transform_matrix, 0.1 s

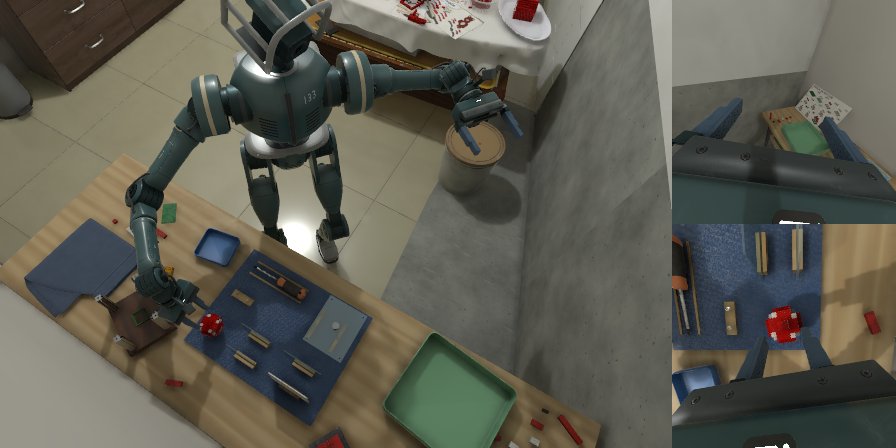R 548 -373 121, 20 28 -94, 82 -57 1, 47. L 441 451 523, 98 16 -13, 16 -99 1, 110. Base. Camera 984 -90 1308, -47 13 -88, 25 97 1
right matrix: 0.529 0.825 0.200 0.548 0.774 -0.566 0.284 -0.373 0.347 0.005 -0.938 0.121; gripper: 0.047
left matrix: 0.131 0.161 0.978 0.441 0.031 -0.987 0.158 0.451 0.991 0.010 -0.134 0.523; gripper: 0.110
base: 0.000 0.000 0.000

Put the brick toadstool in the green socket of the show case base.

right matrix: 0.528 0.825 0.201 0.548 0.775 -0.565 0.283 -0.374 0.347 0.006 -0.938 0.113; gripper: 0.087
